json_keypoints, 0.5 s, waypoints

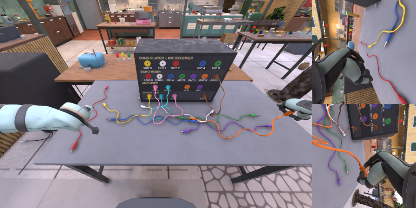R 436 -519 200, 21 -49 -84, 94 32 4, 2, tips 15 28 90, 15 48 92, 6 38 53. L 474 332 118, 6 53 -85, -100 4 -5, 14, tips 14 -21 90, 14 -58 92, 6 -36 63. Base. Head 0 35. Camera 175 -1 520, 70 0 -71, 0 -100 0
{"right": {"points": [410.5, -459.7, 301.4, 425.1, -522.5, 199.6, 446.3, -515.3, 200.6], "thumb": [14.8, 27.9, 89.5], "index": [15.3, 47.9, 91.6], "middle": [5.6, 37.9, 53.0]}, "left": {"points": [466.8, 269.1, 219.6, 457.5, 332.8, 116.9, 491.2, 331.5, 118.6], "thumb": [14.3, -20.9, 90.4], "index": [14.3, -58.1, 91.7], "middle": [5.5, -36.5, 62.5]}, "base": [0.0, 0.0, 0.000], "head": [0.000, 0.609]}

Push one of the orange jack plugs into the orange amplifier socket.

{"right": {"points": [470.1, -361.3, 337.1, 511.7, -409.8, 235.1, 525.9, -395.8, 236.1], "thumb": [16.8, 45.3, 79.3], "index": [19.8, 30.3, 78.8], "middle": [5.6, 37.9, 52.9]}, "left": {"points": [466.9, 269.4, 219.6, 457.8, 333.0, 116.8, 491.4, 331.7, 118.6], "thumb": [14.2, -21.2, 90.4], "middle": [5.5, -36.5, 62.6]}, "base": [-0.1, 0.2, 0.000], "head": [-0.002, 0.608]}
